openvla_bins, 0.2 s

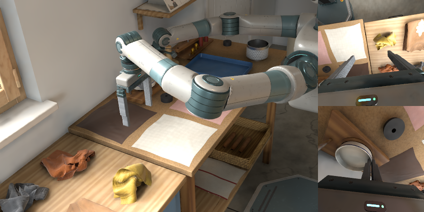R -78 -97 1883, -35 80 49, 5 54 -84, 5. L -73 21 1389, 8 84 54, -53 49 -69, 128. Base. Camera 990, -7 -84 -54

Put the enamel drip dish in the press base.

129 130 129 128 128 128 1 128 128 128 128 128 128 255 128 128 128
